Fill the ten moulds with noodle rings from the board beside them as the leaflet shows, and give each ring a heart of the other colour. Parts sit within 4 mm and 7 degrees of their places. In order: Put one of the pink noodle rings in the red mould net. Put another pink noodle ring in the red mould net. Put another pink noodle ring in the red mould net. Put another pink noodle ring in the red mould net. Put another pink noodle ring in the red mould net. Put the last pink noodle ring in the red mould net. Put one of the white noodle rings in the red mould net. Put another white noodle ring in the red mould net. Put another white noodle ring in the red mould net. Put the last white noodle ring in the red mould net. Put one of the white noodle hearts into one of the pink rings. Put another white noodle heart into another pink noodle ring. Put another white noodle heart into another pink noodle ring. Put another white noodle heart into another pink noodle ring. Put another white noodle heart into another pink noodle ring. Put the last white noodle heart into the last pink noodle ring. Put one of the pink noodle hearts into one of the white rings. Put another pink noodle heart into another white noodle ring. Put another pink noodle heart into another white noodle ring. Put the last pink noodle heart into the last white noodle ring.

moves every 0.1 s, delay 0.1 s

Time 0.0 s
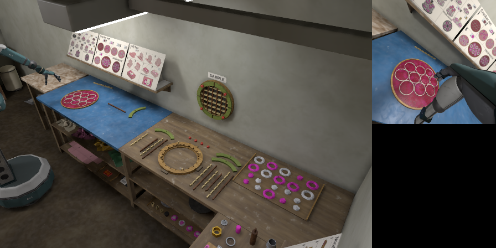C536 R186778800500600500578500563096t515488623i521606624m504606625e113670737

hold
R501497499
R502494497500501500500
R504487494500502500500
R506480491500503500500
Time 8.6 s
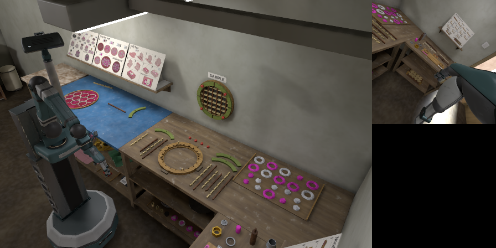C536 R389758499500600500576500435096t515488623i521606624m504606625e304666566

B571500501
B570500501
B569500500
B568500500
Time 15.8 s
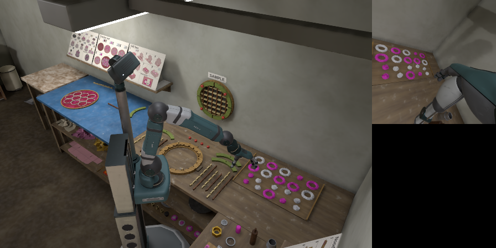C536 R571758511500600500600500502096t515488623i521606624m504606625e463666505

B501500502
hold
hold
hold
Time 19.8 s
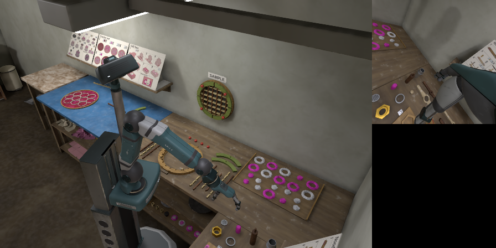C536 R543758442500600500591500458096t515488623i521606624m504606625e443666484

B539498458
B526499472
B512499489
R498499502 B503499505
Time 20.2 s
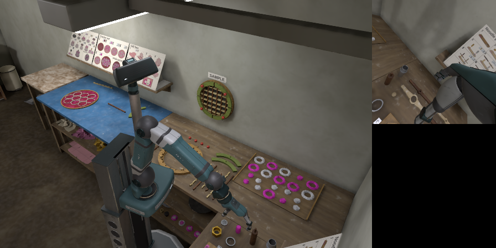C536 R549758426500600500586501450096t515488623i521606624m504606625e453666477

B503499519
B507500533
R503501499 B510500545
B512500555
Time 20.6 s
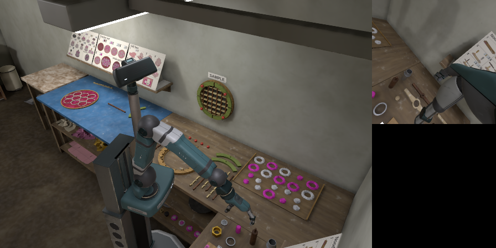C536 R557758436500600500591500458096t515488623i521606624m504606625e457666479

R499499501 B514500564
B516500572
R501500501 B517501576
B517501578
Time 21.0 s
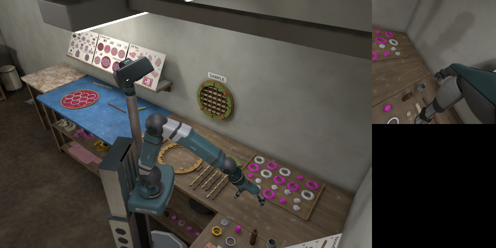C536 R573758466500600500598500480096t515488623i521606624m504606625e465666483

B517501577
B516501574
B515501569
B514500561
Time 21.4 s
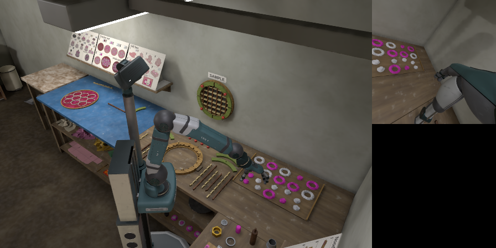C536 R581757492500600500600500499096t515488623i521606624m504606625e472666490

R500500500 B512500550
R500500499 B509500539
B505500526
B502500511
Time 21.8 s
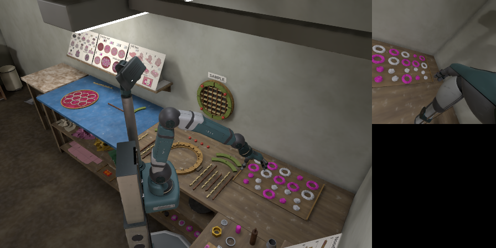C536 R583758510500600500599500511096t515488623i521606624m504606625e476666494

R499500499
hold
hold
hold
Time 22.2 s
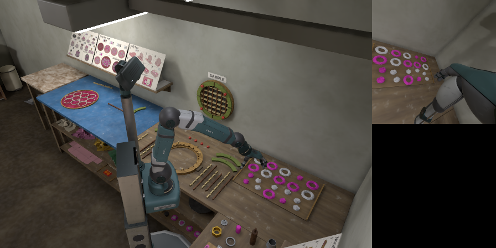C536 R583758510500600500599500511096t515488623i521606624m504606625e476666494

hold
hold
R500503500
R500508500e500508500
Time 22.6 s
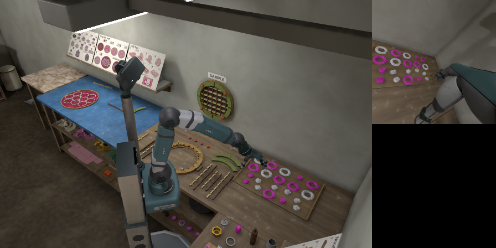C536 R583758510500600500599500511096t515488623i521606624m504606625e476666494

R500515500e499517500
R500521500e499522500
R500525500e502522500
R500526500e503521500
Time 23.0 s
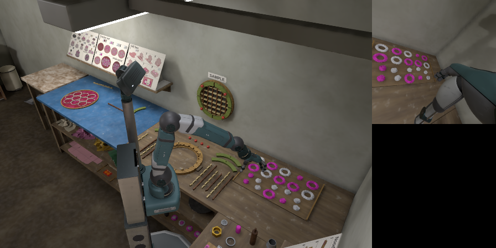C536 R583768510500600500599500511096t515488623i521606624m504606625e476675494

R500523500e501520500
R500521500e500520500
R500518500e499520500
R500520500e500520500
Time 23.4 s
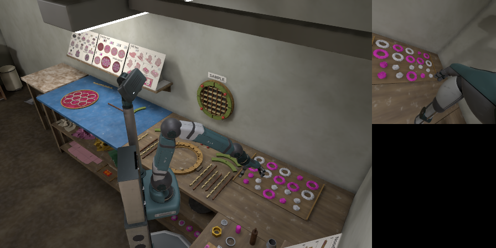C536 R583777510500600500599500511096t515488623i521606624m504606625e477683494

R500520500e500520500
R500520500e499520500
R500520500e499521500
R499520500e499521500
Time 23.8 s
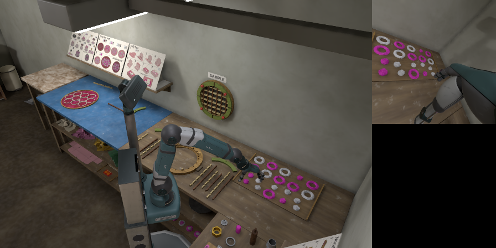C536 R583785510500600500599500511096t515488623i521606624m504606625e477692494

R500519500e499521500
R500516500e498521500
R500511500e497516500
hold
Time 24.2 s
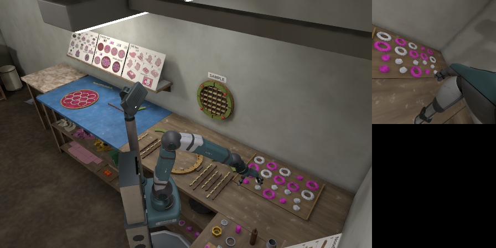C536 R583792510500600500599500511096t515488623i521606624m504606625e476701494

hold
hold
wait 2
Rt515507501i500498501m500497500
Rt516511502
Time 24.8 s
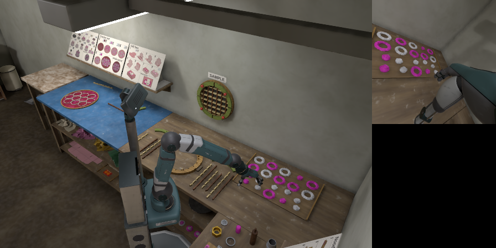C536 R583792510500600500599500511096t515488623i521606624m504606625e476701494

Rt515526503m500498500
Rt509528502
Rt506528500
Rt506527497
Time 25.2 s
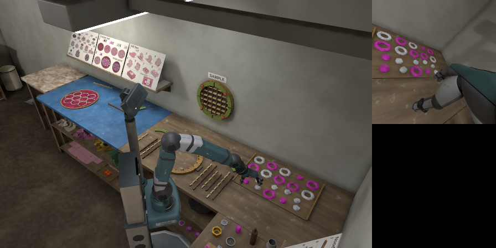C536 R583792510500600500599500511075t533514627i521604625m504604625e476701494

Rt506519497
Rt505512498
Rt505505498
Rt505502499
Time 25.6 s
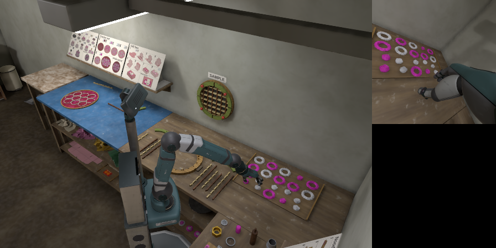C536 R583792510500600500599500511053t540536624i521604625m504604625e476701494

Rt505501499
Rt505500499
R501500501t505500498
R503501503500499500500t506500498
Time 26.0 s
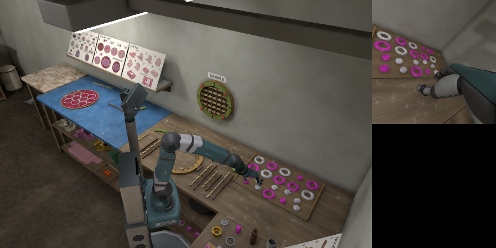C536 R583792510500600500599500511052t546537622i521604625m504604625e476701494

R507502507500498500500t505500498
R514503514500497500500t505501498
R520505521500496500500t505501498
R526507527500495500500t505501498
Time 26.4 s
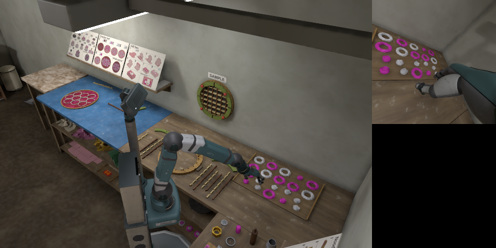C536 R587793514500600500599500514051t552538620i521604625m504604625e482702496

R529507531500494500500t505501498
R530507533500494499500t505500498
R531508534501495499500t505500498
R531508535501495499500t505500498
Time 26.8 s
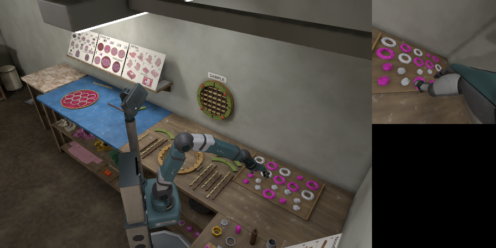C536 R601797529499600500597501523051t559538617i521604625m504604625e496708501

R531508535500495499500t505501498
R531507535500496499500t505501498
R531507535501496499500t505501498
R531508534501496500500t506501497
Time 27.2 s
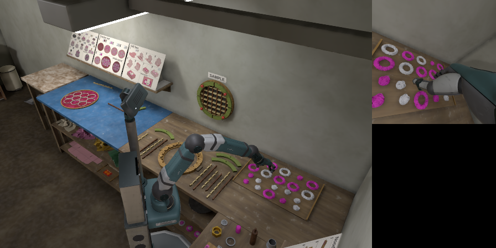C536 R613800543499600500596501529050t565539615i521604625m504604625e509717507

R531508534500496500500t509502494
R531507534500496499500t512503492
R531507535501497499500t513504490
R531507535501497499500t512505489
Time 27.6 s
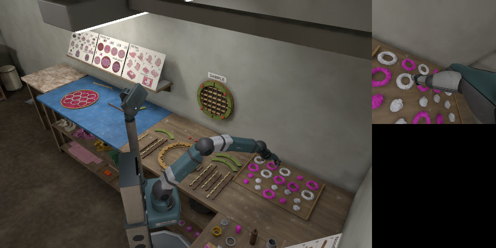C536 R626803557499600499594501535048t576541608i521604625m504604625e522731515

R531508535501497499500t512505488
R530510533501497497500t511506487
R528512531502497494500t510506487
R525514529504498490500t508506488
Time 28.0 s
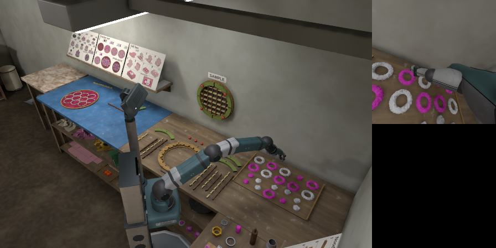C536 R641808574502600501592498540040t592549591i521604625m504604625e533752523

R522517526506498487500t506505489
R520520523507498485500t505505491
R519522521507498484500t503504493
R518524519507498485500t502504494
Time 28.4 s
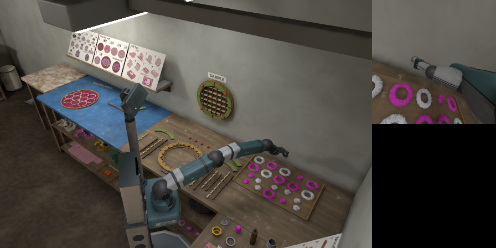C536 R650816585522597510588476541034t599555579i521604625m504604625e535762527

R516527517507499486500t502503495
R513530513506499487500
R509530510505499488500t501501497
R505523506504500492500
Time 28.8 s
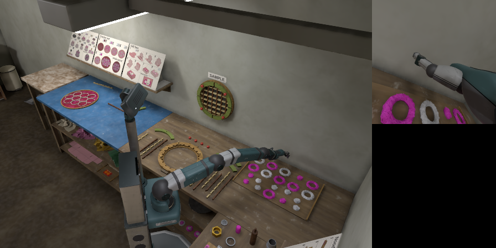C536 R656826591537591518582459540031t601558575i521604625m504604625e536773529

R502515502502500496500
R501507500501500498500
hold
hold
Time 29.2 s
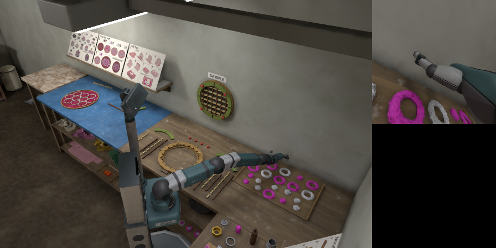C536 R657832592542588521580453538031t601558573i521604625m504604625e537776529

hold
R499504500
R499509500500500499500t501500500
R500516500501500498500
R500522500501500498500t501499500
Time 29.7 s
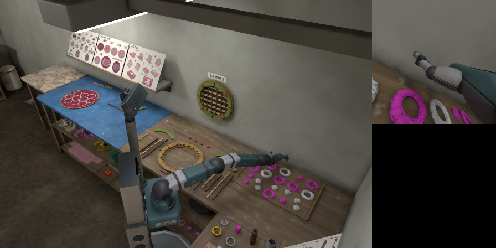C536 R657834592543588521579452538031t602558573i521604625m504604625e537778529

R500525500501500498500t502497499
R500523500t503496499
R500519500t503496499
R500515500t503497499
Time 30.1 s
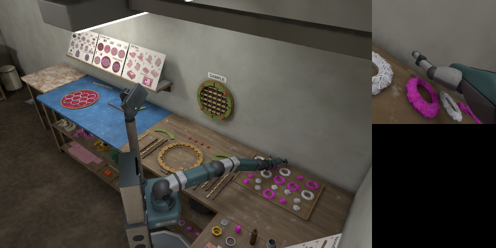C536 R657845592545587522578450538034t605554572i521604625m504604625e537786530

R500510500t502497499
R500505499t502497499
R499502497t502498499
R497500495499500502500
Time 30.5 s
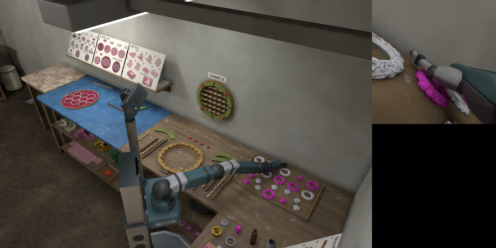C536 R657848592545587522578450538038t607552571i521604625m504604625e537788529

R495498493497501506500i500499500m500499500
R493495490495501510500t501500499m500498500
R491493488494501513500i500497501m500496501
R490492485494501515500t500499500i499493502m499493501
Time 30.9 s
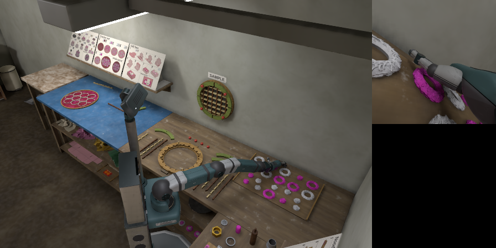C536 R654847588536592517583460540039t608551570i521604624m505606625e537780529

R490492481494502515500i499493502m499491501
R489493479494502515500t499500501i499493502m498489501
R487493477494502515500t499501501i499493502m497488501
R485494476494502515500t499502501i500494502m497488501
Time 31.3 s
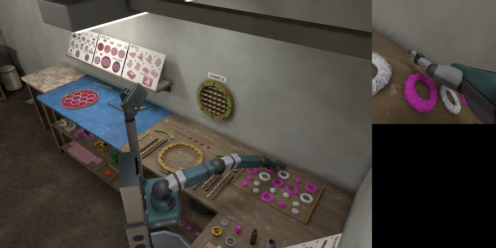C536 R649843581517598508590482540037t608551571i521600626m505604625e538773527

R485496474495503513500i500499500
R485498474496503510500i501506498
R485500474497503507500i502513496m499494501
R484502474499503504500i501510497m500497501
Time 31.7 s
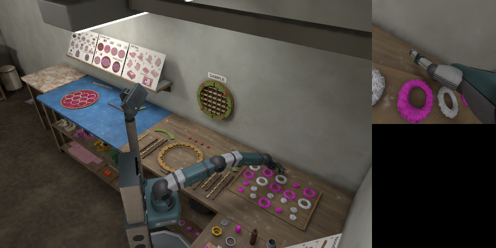C536 R641840570502600500593498538035t607552571i521603625m503601625e537763523

R483503473500503502500i500503499m501499501
R483503473499503501500i499497501m501500500
R483503473499503502500
R483502475500503502500i500498501m499495500
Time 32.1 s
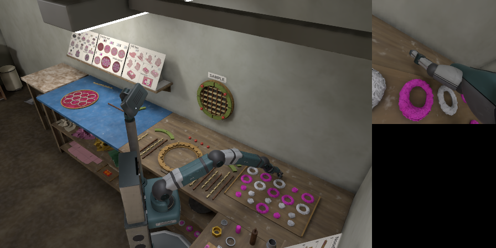C536 R635841561502600500594498535039t607552571i521605624m506607625e533750519

R483502474500503501500m497490501
R484502474500503501500m496486501
R484501475500503502500m495484501
R485502476500503502500m495485501
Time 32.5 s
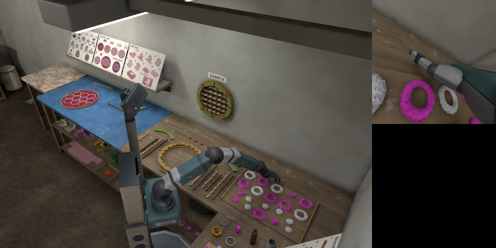C536 R628841551502600500595498531036t607553571i521604625m504604625e530741515

R487502478500503502500m497488502
R489502481500503502500m499494502
R492503486m502500503
R495504490m505505501
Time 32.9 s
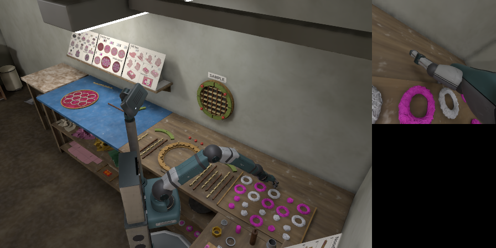C536 R623840544501600500596499528034t607553571i521604625m502598626e528736512

R499504495m506509500
R501502498m505509498
R502497500m502509497
R503490502500500501500m498506496
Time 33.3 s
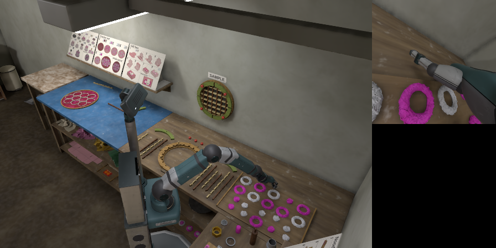C536 R623840542500600500596500527038t607553571i521604625m508608626e527735511

R502479502m496498498
R500472501m496494501
R499472500m498494502
R500475500m499496502
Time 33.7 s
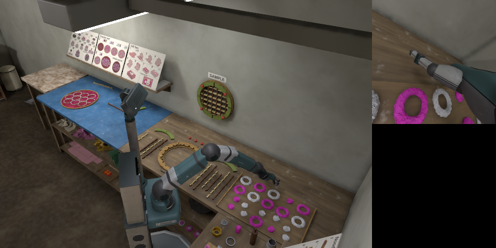C536 R623831543500600500596500527038t607553571i521604625m505607624e524731510

R501481500m500498501
R500489500
R500495500
R500498500
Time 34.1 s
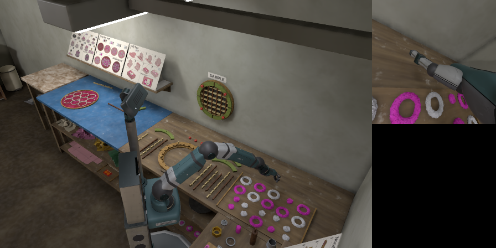C536 R623824543500600500596500527037t607553571i521604625m504604625e522729510

hold
hold
R503500496
R506501491500502500500
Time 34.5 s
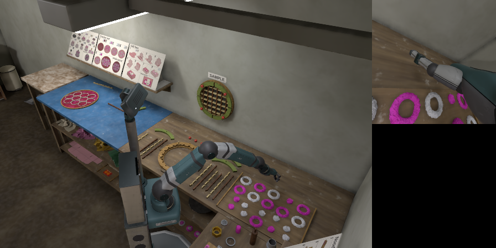C536 R624824542500600500596500527036t607553571i521604625m504604625e522729510

R512501483500503500500
R517500477500504500500
R522500470500505500500
R525500466500506500500
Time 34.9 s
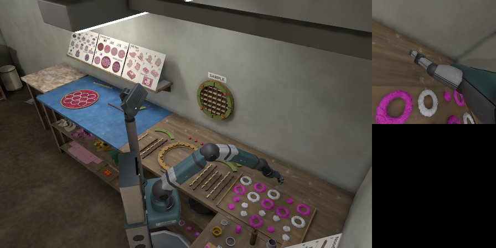C536 R629824535500600500597500522036t607553571i521604625m504604625e526732506

R527499463500507500500
R527500463500507499500
R526502463500506499500
R526503462500506500500
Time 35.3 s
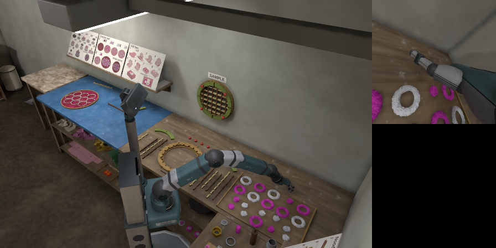C536 R641824520500600500599500513036t607553571i521604625m504604625e532740501

R526506463500506500500
R525510466500505499500
R520513473500504499500
R514516479
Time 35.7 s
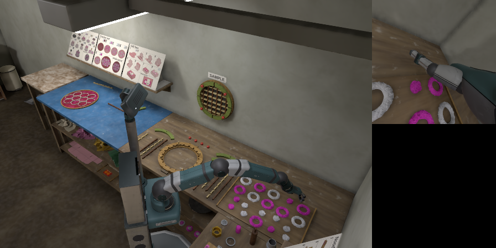C536 R652827505499600500600501504036t607553571i521604625m504604625e539752496

R508514488500501499500
R503511494
R501506498
R500502500500500500500
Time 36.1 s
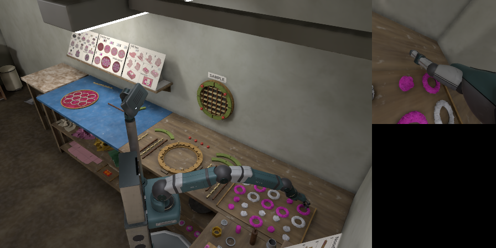C536 R655833501500600500600500503036t607553571i521604625m504604625e541757494

R500500500
hold
hold
R500504500
R500509500
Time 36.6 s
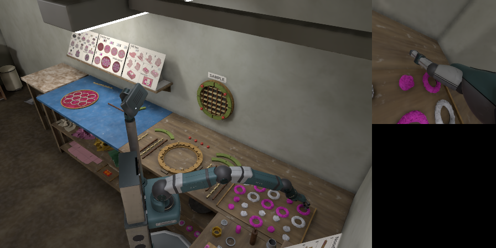C536 R655833501500600500600500503036t607553571i521604625m504604625e541758494

R500512500
R500512500
R500510500
R500506500
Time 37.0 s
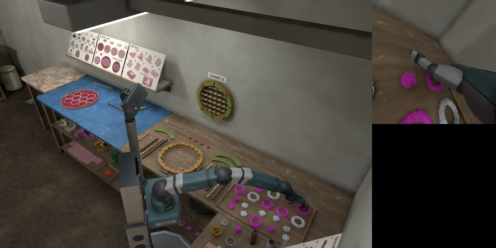C536 R655838501500600500600500503036t607553571i521604625m504604625e542760494

R498503500
R495503500
R492502500m499499500
R488502500m499497501
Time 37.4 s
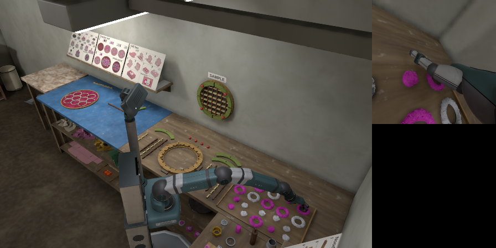C536 R654839501501600500600499503038t607553571i521604625m504606625e541757494

R484502500m499494501
R482502499m500492502
R484502499m500489502
R486502500m501489501
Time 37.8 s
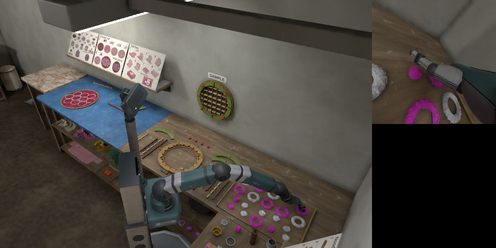C536 R648838500501600500600499503036t607553571i521604625m503604625e538749494

R490503500
R493503500m502496500
R498503501m502501500
R501501501m501506500
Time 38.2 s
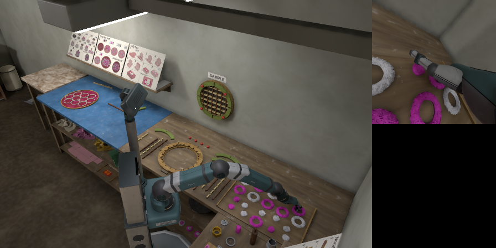C536 R645838500501600500600499503034t607553571i521604625m505599626e537747494

R502496501m501511499
R502489501m500514498
R501479501m499506499
R500473501m499498500
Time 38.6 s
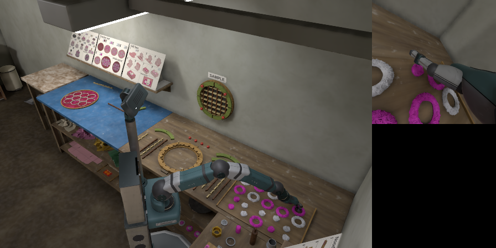C536 R645834501500600500600500503040t607553571i521604625m505611624e536745494

R500472500m499494501
R500475500m499494501
R500481500
R501488500
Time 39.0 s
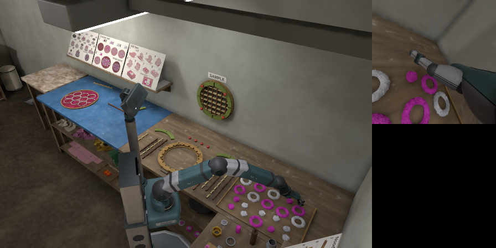C536 R645823501500600500600500503037t607553571i521604625m504604625e534741494

R500495500
hold
hold
hold
